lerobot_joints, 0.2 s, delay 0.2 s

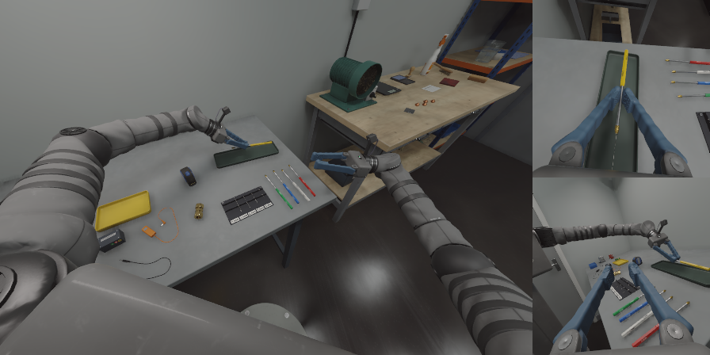R joints 49 22 -42 59 -72 103 -114, 570 -26 172, -28 96 11, 95 29 -13, 30. L joints 80 51 -96 67 -61 50 -75, 715 299 65, 43 -60 -67, -82 -58 -1, 3. Camera 96 21 575, 65 18 -74, 27 -96 0
{"right_j1.pos": 49.4, "right_j2.pos": 22.0, "right_j3.pos": -42.5, "right_j4.pos": 59.3, "right_j5.pos": -72.5, "right_j6.pos": 103.5, "right_j7.pos": -113.5, "right_grip.pos": 24, "left_j1.pos": 79.9, "left_j2.pos": 51.1, "left_j3.pos": -95.5, "left_j4.pos": 66.6, "left_j5.pos": -61.3, "left_j6.pos": 50.0, "left_j7.pos": -75.4, "left_grip.pos": 2}

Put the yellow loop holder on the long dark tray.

{"right_j1.pos": 49.5, "right_j2.pos": 22.0, "right_j3.pos": -42.5, "right_j4.pos": 59.2, "right_j5.pos": -72.5, "right_j6.pos": 103.5, "right_j7.pos": -113.6, "right_grip.pos": 24, "left_j1.pos": 77.9, "left_j2.pos": 50.9, "left_j3.pos": -94.2, "left_j4.pos": 65.3, "left_j5.pos": -59.6, "left_j6.pos": 49.3, "left_j7.pos": -76.8, "left_grip.pos": 0}
